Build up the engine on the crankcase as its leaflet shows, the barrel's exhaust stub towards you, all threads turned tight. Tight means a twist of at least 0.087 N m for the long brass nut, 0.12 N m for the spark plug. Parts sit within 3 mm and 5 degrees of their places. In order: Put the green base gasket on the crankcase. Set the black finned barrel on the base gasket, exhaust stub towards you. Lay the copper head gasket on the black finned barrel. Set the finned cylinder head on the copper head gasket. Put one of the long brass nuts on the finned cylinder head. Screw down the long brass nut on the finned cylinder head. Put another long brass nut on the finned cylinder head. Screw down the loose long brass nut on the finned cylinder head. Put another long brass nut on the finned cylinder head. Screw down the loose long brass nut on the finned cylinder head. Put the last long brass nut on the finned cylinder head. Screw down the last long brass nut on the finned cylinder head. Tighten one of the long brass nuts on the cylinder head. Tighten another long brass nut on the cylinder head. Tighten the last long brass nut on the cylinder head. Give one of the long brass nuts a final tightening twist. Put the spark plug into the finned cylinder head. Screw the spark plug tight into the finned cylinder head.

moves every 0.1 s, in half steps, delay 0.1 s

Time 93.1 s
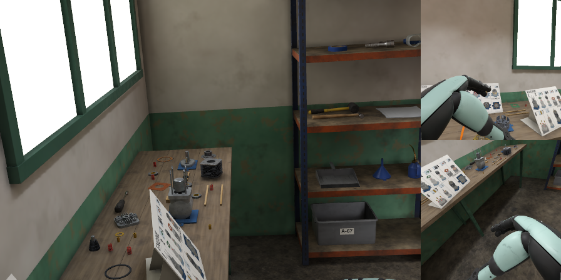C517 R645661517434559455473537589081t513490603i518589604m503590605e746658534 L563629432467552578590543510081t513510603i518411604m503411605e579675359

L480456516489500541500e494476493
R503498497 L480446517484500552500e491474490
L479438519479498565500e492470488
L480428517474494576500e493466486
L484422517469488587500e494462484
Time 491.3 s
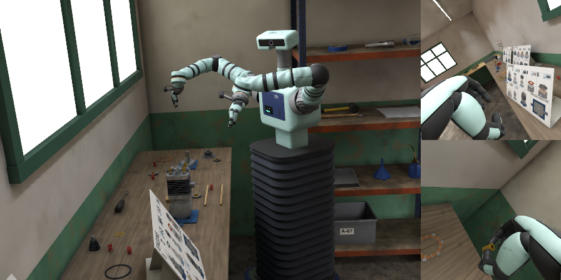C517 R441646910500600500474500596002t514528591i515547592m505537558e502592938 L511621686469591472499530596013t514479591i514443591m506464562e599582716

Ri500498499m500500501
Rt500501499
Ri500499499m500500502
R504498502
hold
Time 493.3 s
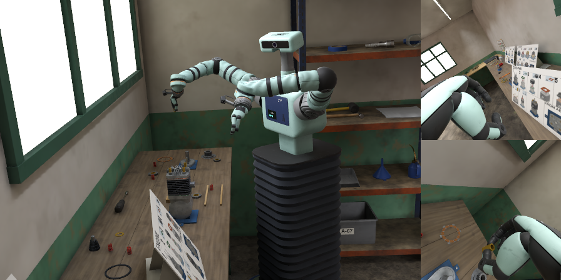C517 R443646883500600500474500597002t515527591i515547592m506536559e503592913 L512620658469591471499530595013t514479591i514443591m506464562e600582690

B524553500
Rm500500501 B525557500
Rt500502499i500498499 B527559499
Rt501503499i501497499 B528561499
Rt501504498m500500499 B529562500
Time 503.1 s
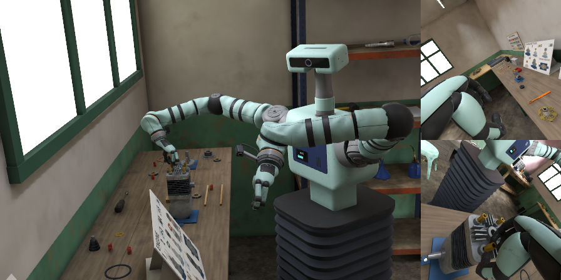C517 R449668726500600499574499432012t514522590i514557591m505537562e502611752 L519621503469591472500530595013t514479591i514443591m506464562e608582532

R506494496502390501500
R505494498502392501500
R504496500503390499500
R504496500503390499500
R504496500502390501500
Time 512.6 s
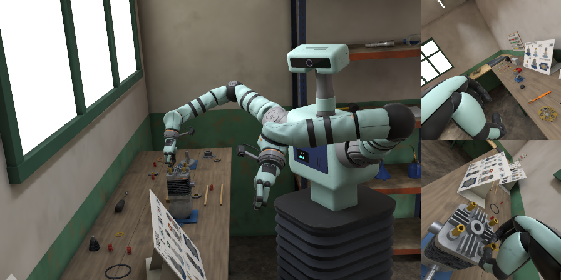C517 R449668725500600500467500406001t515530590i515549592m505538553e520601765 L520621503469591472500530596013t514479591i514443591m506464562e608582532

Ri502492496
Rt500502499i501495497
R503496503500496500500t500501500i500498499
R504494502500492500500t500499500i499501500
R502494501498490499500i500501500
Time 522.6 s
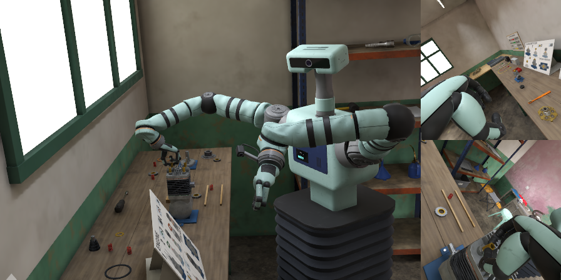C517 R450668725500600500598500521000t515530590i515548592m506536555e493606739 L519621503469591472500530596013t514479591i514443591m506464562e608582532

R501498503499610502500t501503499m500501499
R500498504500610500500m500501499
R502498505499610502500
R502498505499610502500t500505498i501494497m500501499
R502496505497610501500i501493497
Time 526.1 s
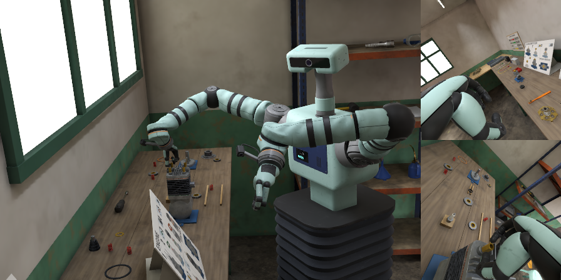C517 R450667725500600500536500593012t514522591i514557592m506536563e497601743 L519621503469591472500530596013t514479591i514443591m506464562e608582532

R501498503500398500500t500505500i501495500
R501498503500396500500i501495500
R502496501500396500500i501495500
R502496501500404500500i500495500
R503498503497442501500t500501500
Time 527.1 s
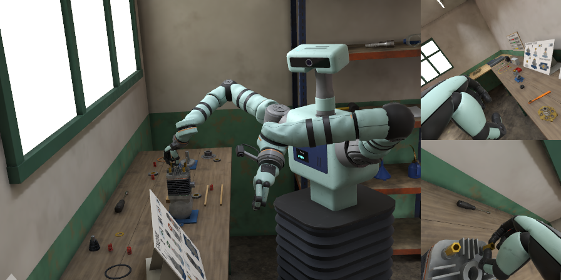C517 R450668726500600500433500574002t515528590i515550591m506536563e515599761 L519621503469591472500530596013t514479591i514443591m506464562e608582532

R503498499499606502500t501510495i502488494
R503498497500610500500m500500497e442500438
R502496496500610500500t502510495i501489494m500500497
R501496498502610501500
R501498498501610498500t503509496i498491495m500500497
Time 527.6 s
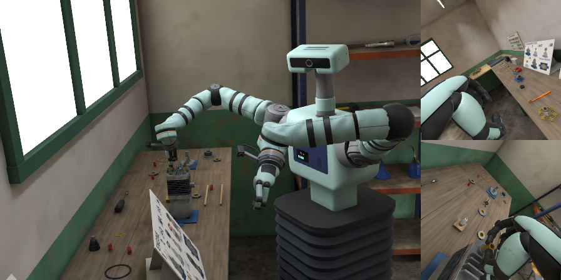C517 R450668725500600500526501596000t514529590i518547592m506536558e500600747 L519621502469591472500530596013t514479591i514443591m506464562e608582532

R503498497500610500500t502507497i501492495
R501498498502610501500t501506498i501493496m500500497
R500498500500610500500t501504498
R500498500499608502500t501503499i500495497m500500498
R500498500500608500500m500501498
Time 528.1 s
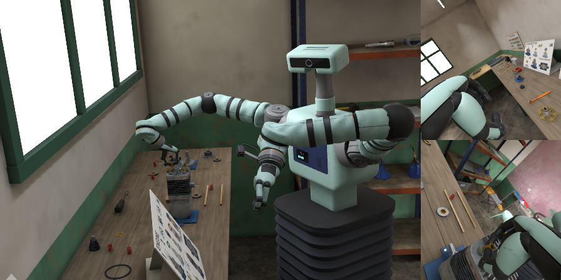C517 R450668725500600500597500525000t515529590i516548592m506536555e493606739 L519621503469591472500530596013t514479591i514443591m506464562e608582532

R499498502500608500500i500495498
R501498503499608502500
R500498504499608502500
R500498504499610502500
R502498505499610502500t500502499i500496498m500500501
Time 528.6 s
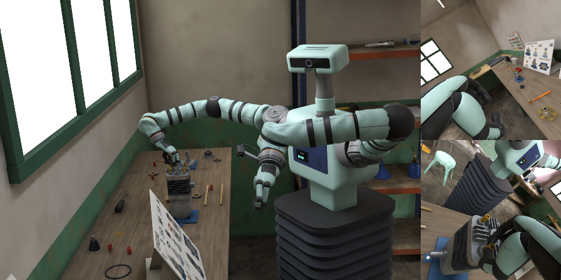C517 R449668725500600501571500429001t516529590i516548592m506537553e499614749 L519621502469591472500530596013t514479591i514443591m506464562e608582532

R502496505499610502500
R502496505499610502500
R502496505497602503500i501495497m500500501
R503496503497564503500
R503496503497522501500i501494497
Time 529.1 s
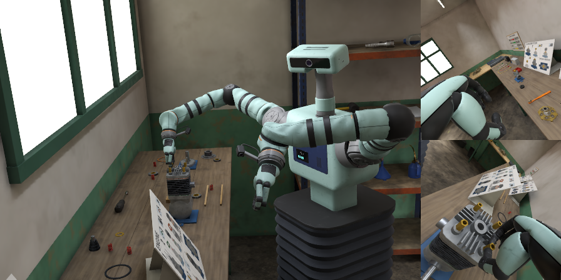C517 R449668725500600501481501402001t515529590i515549593m506537554e517604764 L519621503469591472500530596013t514479591i514443591m506464562e608582532

Rt500503499m500500499
Ri501493496
Rt500502499i501495497
R503496503499496502500t500501500i500498499m500500501
R503496503500490500500t500499500i500501500m500500501
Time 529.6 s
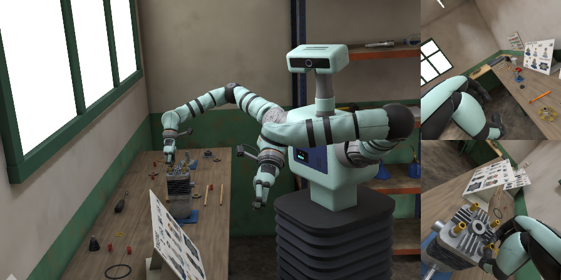C517 R449668725500600500477500403001t515529590i515548592m506537553e519603765 L519621502469591472500530596013t514479591i514443591m506464562e608582532

R503496503500488500500t500498500i500501500
R501494503500488500500t500497500i500502500
R502496501502488501500t500497500i500502499
R503496499502482501500t499494501i499506499m500500501
R503496499500448500500i499507499m500499504
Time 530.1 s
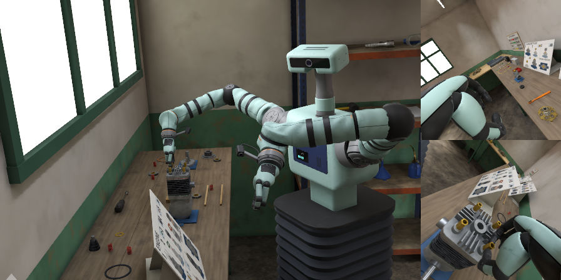C517 R449668726500600500489500401006t515527590i515552592m506537554e517605764 L519621503469591472500530596013t514479591i514443591m506464562e608582532

R503498499500412500500m500500505
R502498496500398500500i500502500m500500505
R502498496501396498500i500499500m500500504
R502496494501394498500m500500503
R505494493503394499500
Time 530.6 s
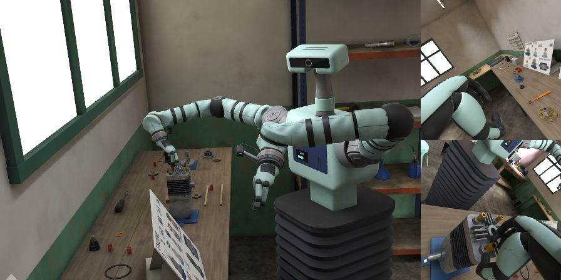C517 R449668726500600499568500426013t514522591i514557592m506537561e503615754 L519621503469591472500530595013t514479591i514443591m506464562e608582532

R506494496503394499500
R505494498502394501500
R505496498502394501500
R505496498503392499500
R504496500503392499500
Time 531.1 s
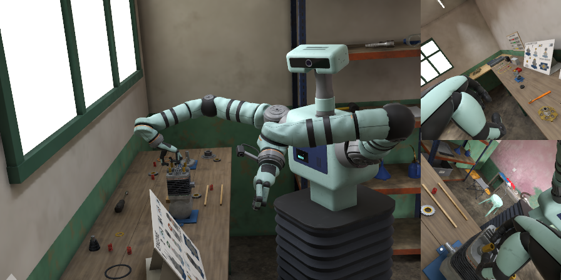C517 R449668725499600499598501518013t514522591i514557592m506537562e494610741 L519621503469591472500530596013t514479591i514443591m506464562e608582532

R504496502501394498500
R506496502501394498500
R504496502500396500500
R504496502500396500500
R504498502500396500500t500503500i500497500
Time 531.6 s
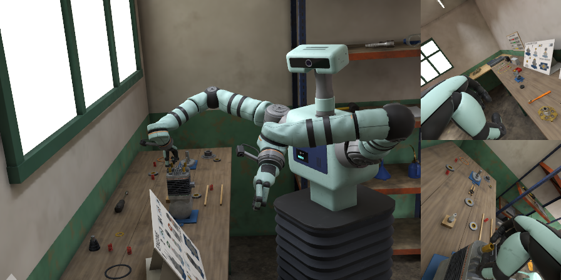C517 R450668725500600500535500594013t514522591i514557592m506537562e497602744 L519621503469591472500530596013t514479591i514443591m506464562e608582532

R502498501500396500500t501505500i501495500
R502496501500396500500i501495500
R503496503499398502500i501495500
R503498503497406501500i500495500
R502498501498442499500t500501500
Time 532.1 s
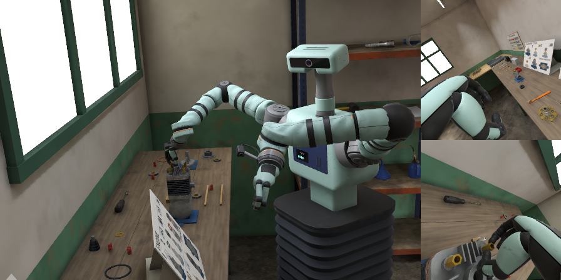C517 R450668725500600501439499579005t515527591i515551592m506537562e510599757 L519621503469591472500530596013t514479591i514443591m506464562e608582532

Rt500502500i500499500
R500500500497498501500t499503499i500500499
R501500498499508502500t500499499i501498499
R504498500500548500500t500502498i501495498
R504496500500588500500t501505497i502491496m500500498
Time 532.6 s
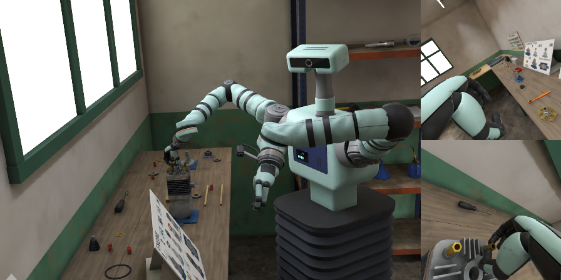C517 R450668726500600500432500573003t515528590i515550592m506537562e515599761 L519621503469591472500530596013t514479591i514443591m506464562e608582532

R503496499500606500500t501510495i502488493m500500497
R502498496500610500500e440500437
R502498496502610501500t501510496i501489494m500500497
R502496496502610501500m500500497
R502496496500610500500i500490495
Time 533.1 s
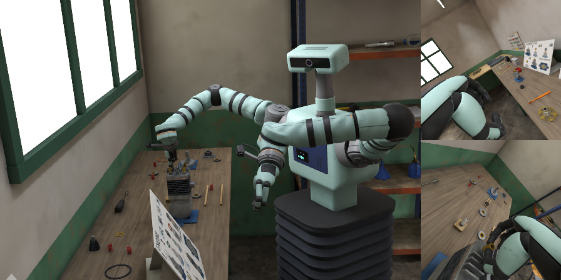C517 R450668725500600500525500597000t514529590i518547592m506537558e500600747 L519621503469591472500530596013t514479591i514443591m506464562e608582532

R501498498500610500500t502508496m500500497
R500498500502610501500t502506497i498492495
R500498500500610500500t502504498i497494496m500500498
R500498500500610500500t502503498i498495497m500500498
R500498500500608500500t501503499i500495498
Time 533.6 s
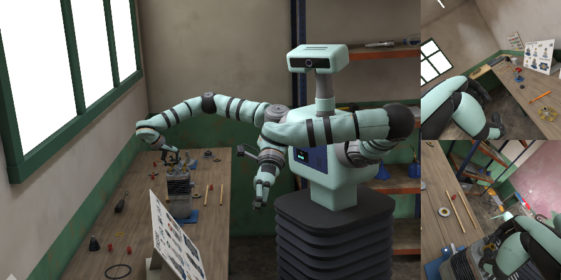C517 R450668725500600500596500526001t515529590i515548592m506537555e494606740 L519621503469591472500530596013t514479591i514443591m506464562e608582532

R500498500499610502500t500502499i501496498m500501499
R499500502499610502500
R500500504500610500500
R500498504499610502500t500503499
R500498504499610502500t500504499i501494497
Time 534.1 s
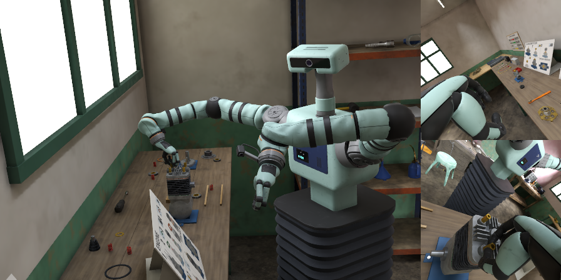C517 R449669725500600501571501430002t515529590i516548592m506538553e499614749 L519621502469591472500530596013t514479591i514443591m506464562e608582532

R500496504497610501500t501504498i501493496
R500496504497610503500
R502496505497602501500
R503496503497564501500t500504498m500500499
R503496503497522501500
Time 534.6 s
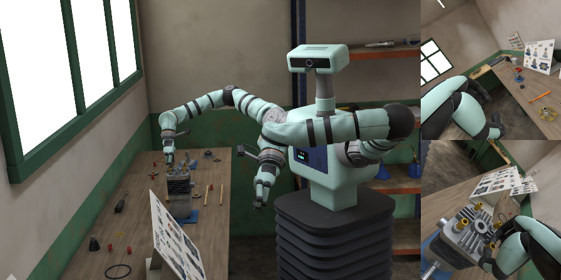C517 R449668725501600501483501402001t516530589i515548592m506538553e517605764 L520621503469591472500530596013t514479591i514443591m506464562e608582532

hold
hold
R503496503499496502500t500503499i501494497
R503494503499492502500t500501500i500498499
R501494503500490500500t500499500i500501500
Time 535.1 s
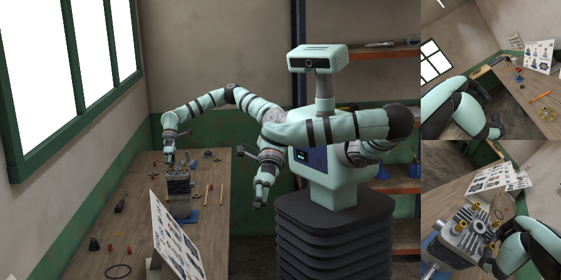C517 R449668725500600500480500402001t516530589i515548592m506538552e519604765 L519621502469591472500530596013t514479591i514443591m506464562e608582532

R501494503500488500500t500498500
R504494502500488500500t500497500i500502500
R504496502500482500500t500497500i500502499
R503498499502448501500t499494501i499506499m500500502
R503498499502412501500i499507499m500499505
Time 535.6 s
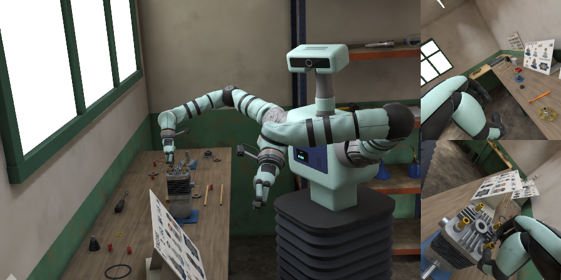C517 R449668726500600500498500400006t516527590i515552592m506538552e516606764 L519621503469591472500530596013t514479591i514443591m506464562e608582532

R501498498501398498500
R502498496501396498500i500502499m500500505
R502496494501394498500i500499500m500500505
R505494493503394499500m500500505
R507494494503394499500
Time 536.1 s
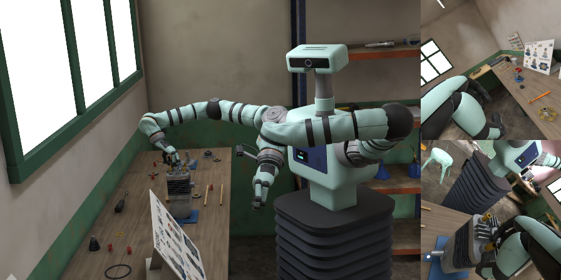C517 R449668725500600499582500442013t515522590i514557591m506537560e500616751 L519621503469591472500530595013t514479591i514443591m506464562e608582532

R506494496503394499500
R504494500502394501500
R504496500502394501500
R504498500503394499500
R506496502503394499500
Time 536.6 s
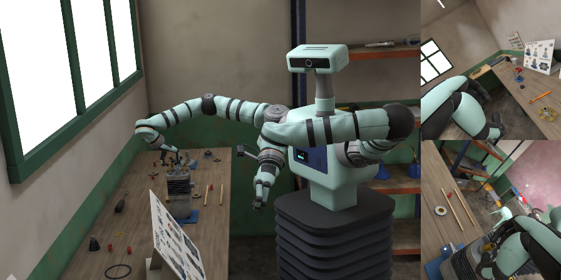C517 R449668725499600500592501539012t515522591i514557592m506537562e494608740 L519621503469591472500530596013t514479591i514443591m506464562e608582532

R506496502501396498500
R504496502500396500500
R504496502500396500500
R504496502500396500500t500502500i501497500
R502498501500398500500t500505500i501495500
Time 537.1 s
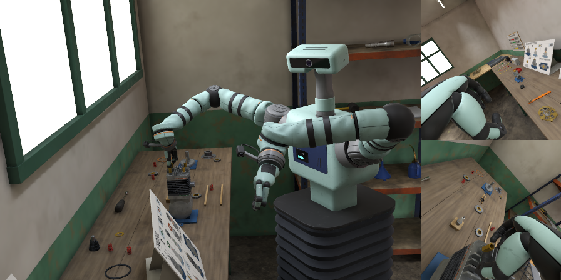C517 R450668725500600500514500599012t515522591i514557592m506537562e499601746 L519621503469591472500530596013t514479591i514443591m506464562e608582532

R502498501500398500500i501495500
R501496503500396500500i500495500
R503496503498404499500t500502500i500495500
R504498502498442499500
Rt500502500i500499500
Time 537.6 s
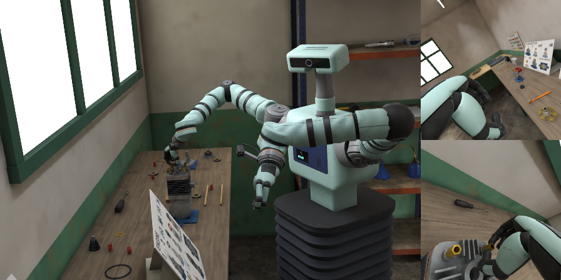C517 R450668726500600501429500570004t515527591i515550592m506537562e514599760 L519621503469591472500530596013t514479591i514443591m506464562e608582532

R500500500t500502500
R501500498499508502500t500503500
R503498499499544502500t500501499i501496498
R504496500500582500500t501504497i502492496m500500498
R503498499500598500500t501508495i502489494m500500497
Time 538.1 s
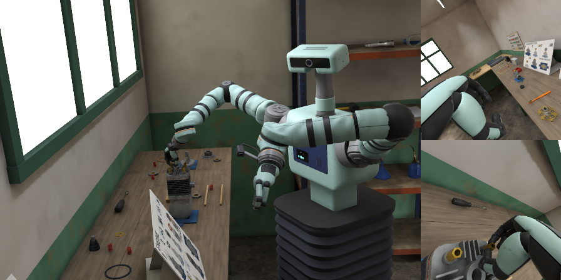C517 R450668726500600500444500583002t515529591i515549592m506537562e513600759 L519621503469591472500530596013t514479591i514443591m506464562e608582532

R501498498500602500500t501509495i502489494
R502496496502602501500t501510495i502489494m500500497
R502496496502602501500i502490495m500500497
R501498498500602500500t501509496
R501498498500602500500t501507496i502491495m500500497
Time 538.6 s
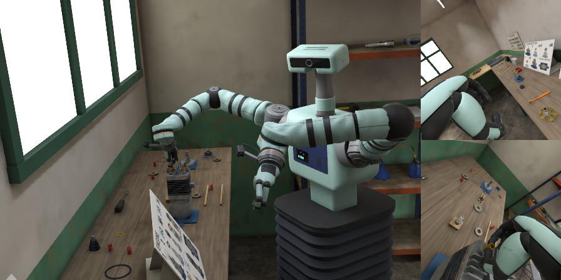C517 R450669725500600500536500593000t515530590i516548592m506537558e499602746 L519621503469591472500530596013t514479591i514443591m506464562e608582532

R501498498502602501500t501506497i500492496
R501498498502604501500t501505498i499493496m500500498
R500498500499602502500t501504498i499494496m500500498
R500498500499600502500i501494497m500500498
R500498500500600500500t500503498i501495497
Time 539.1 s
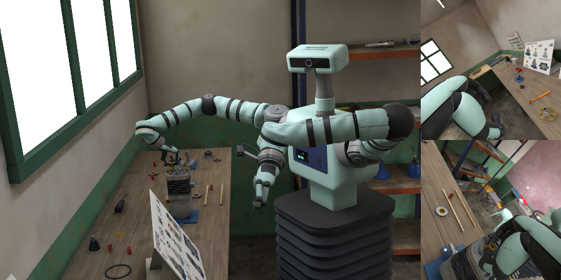C517 R450669725500600500597500522001t515529590i515548592m506537554e494609740 L519621503469591472500530596013t514479591i514443591m506464562e608582532

R500498500500602500500t500503499m500501499
R499498502499602502500
R500498504499600502500i501494497
R500498504499602502500t500504498e545508558
R500498504499596502500t500505498i501493497
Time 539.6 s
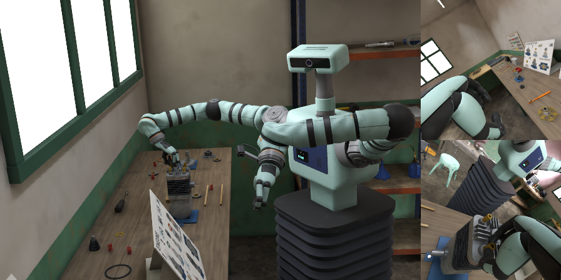C517 R449669725500600501574500433001t515529590i515548592m506538553e499616749 L519621503469591472500530596013t514479591i514443591m506464562e608582532

R501496503497560501500
hold
R501498503498504499500t501504498
hold
R502498501t500503499i501494497
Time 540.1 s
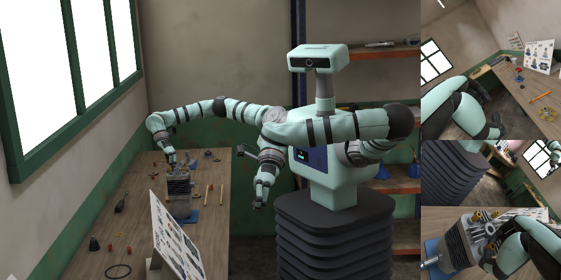C517 R449669725501600500545500411001t515530590i515548592m506538553e506615757 L519621503469591472500530596013t514479591i514443591m506464562e608582532

Rt500502499
Ri501495497
hold
hold
R501496503500494500500t500501499i501497498
R503496503500490500500t500501500i500499500
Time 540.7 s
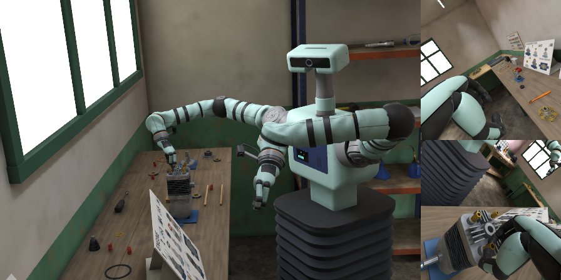C517 R449669725500600500545499411001t515529590i515548592m506538553e506615757 L519621503469591472500530596013t514479591i514443591m506464562e608582532

R502496501500488500500t500499500i500501500
R502494501502488501500t500498500
R504496502500490500500t500497500i500502500
R504496500500482500500t500497500i500502499
R504498500500448500500t499493500i499508499m500499502
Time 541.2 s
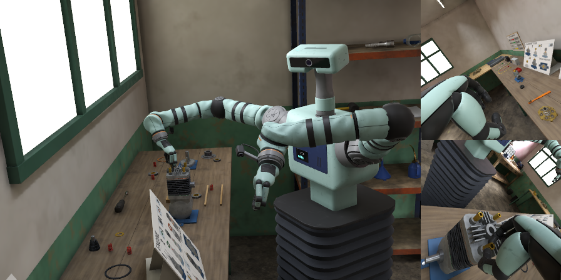C517 R449668725501600500554499416004t515528590i515550593m506538553e504616756 L519621503469591472500530596013t514479591i514443591m506464562e608582532

R503498499500416500500t499495501m500499505
R502496496500402500500t499497500i499505499m500498506
R502494494502398501500i500501500m500499506
R506494496502396501500m499500505
R507494499501396498500
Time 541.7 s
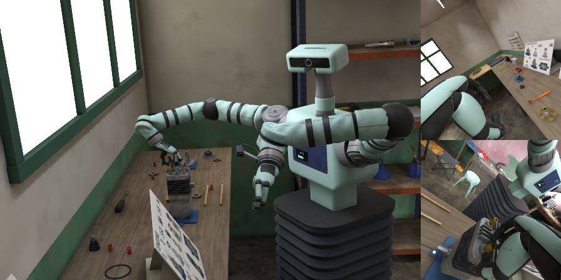C517 R449668725500600499597500475012t515522590i514558591m506536559e495614744 L519621503469591472500530596013t514479591i514443591m506464562e608582532

R506494501501396498500
R506496501502398501500t500502500i500497500m500500501
R504498500502398501500t500504501i500495500
R502496501500406500500
R502496501500442500500t500503500i501495500
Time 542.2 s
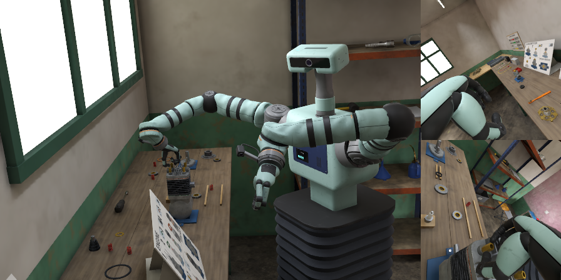C517 R450668725500600500574500568010t514524590i514555592m505536562e495605741 L519621503469591472500530596013t514479591i514443591m506464562e608582532

Rt500502500i501495500
hold
R503500499t500502500i500497500
R503500499500500500500t500502500i500499500
Rt500502500
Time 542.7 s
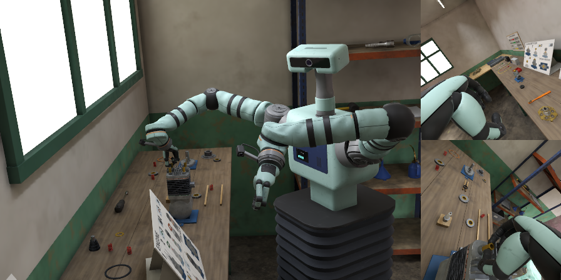C517 R450668725500600500554500584003t515527591i515550592m505536562e496603743 L519621503469591472500530596013t514479591i514443591m506464562e608582532

Rt500500499i500497499
Rt501506496i502492495m500500498
R502498501t502513492i503485491m500500497
Rt502518488i504481486
R502498501500502500500m500500497
R503498499500506500500t503519489i504480486m500500497
R501498498500524500500
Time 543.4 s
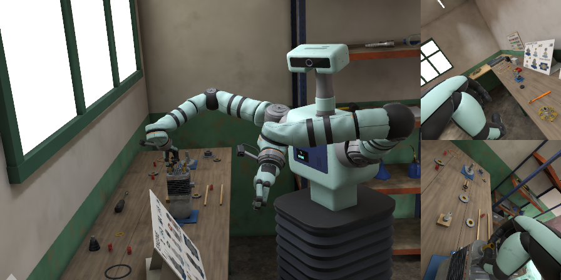C517 R450669725500600500554500584000t515530589i516548592m505536559e496603743 L519621503469591472500530596013t514479591i514443591m506464562e608582532

R503498499500542500500m500500497
R503498499500538500500t503518488
R500500500500526500500
R502500501500518500500m500500498
R502500501500516500500
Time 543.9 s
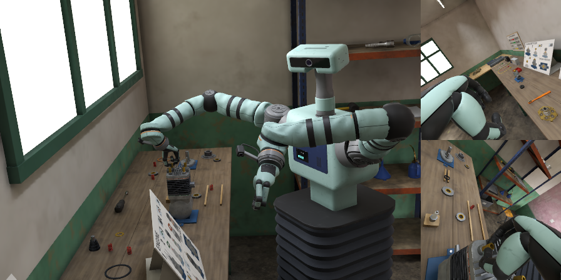C517 R450668725500600500575500566000t515530590i516548592m505536555e495605741 L519621503469591472500530596013t514479591i514443591m506464562e608582532

R500500500500518500500
R500500500500518500500m500501499
R502500501500516500500
R502500501502516501500
R500500500500516500500
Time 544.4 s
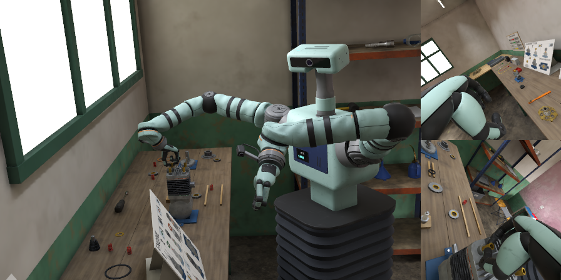C517 R450668725500600500585500553000t515530590i516548592m505537553e494606740 L519621503469591472500530596013t514479591i514443591m506464562e608582532

R502498501500518500500
R502500501499518502500
R500500500499516502500
R502500501500516500500
R502500501500516500500
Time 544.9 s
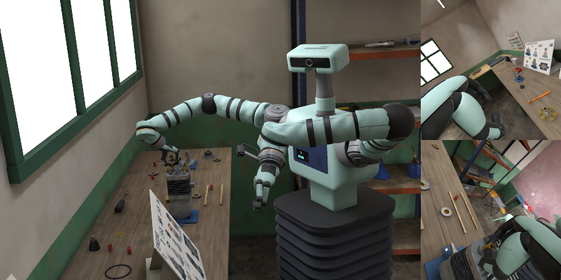C517 R450668725500600500592500539000t515530590i516548592m505537553e494607740 L519621503469591472500530596013t514479591i514443591m506464562e608582532

R500500500500510500500
hold
hold
hold
hold
R502498501500506500500
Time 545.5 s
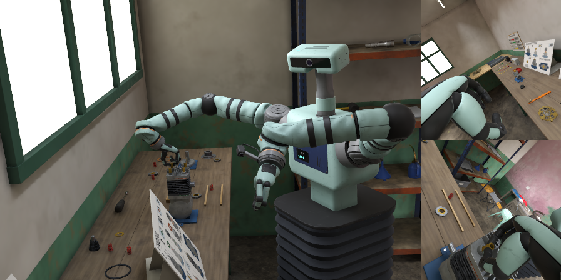C517 R450668725500600500595500532000t515530590i516548592m505537553e493608740 L520621503469591472500530596013t514479591i514443591m506464562e608582532

R502498501500530500500
R502500501500556500500
R501500503500566500500
R501500503500566500500
R501500503501548503500
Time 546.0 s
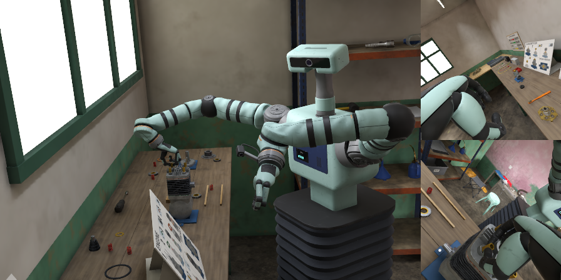C517 R450668725501600500600499497000t514530590i516548592m505537553e494611741 L519621503469591472500530596013t514479591i514443591m506464562e608582532

R501500503502526501500
R501500503500518500500
R500500500499518502500
R501500503499518502500
R501498503500516500500
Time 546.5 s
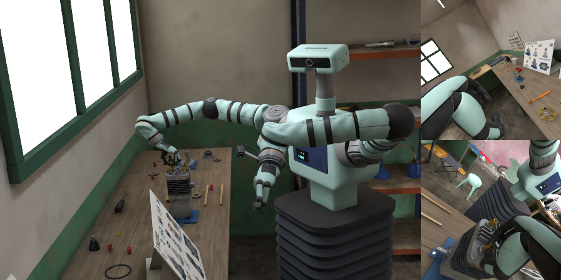C517 R449668725500600500594500467000t514530590i516548592m505537553e495614744 L519621502469591472500530596013t514479591i514443591m506464562e608582532

R501500503500516500500
R501500503499518502500
R501500503500518500500
R501500503500516500500
R501500503501516503500
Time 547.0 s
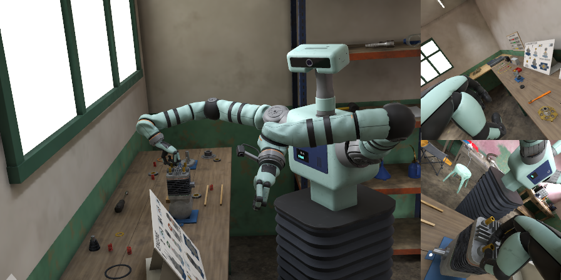C517 R449668725501600500588499453000t513530590i516548592m505537553e497615747 L520621503469591472500530596013t514479591i514443591m506464562e608582532

R501500503501518503500
R501500503500518500500
R501498503500516500500
hold
hold
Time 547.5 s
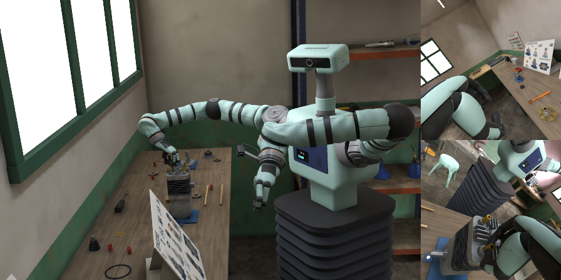C517 R449668725501600500580500439000t513529590i516548592m505537553e499615749 L519621503469591472500530596013t514479591i514443591m506464562e608582532

R501500503500502500500
hold
hold
R501500503501504503500
R501500503501506503500
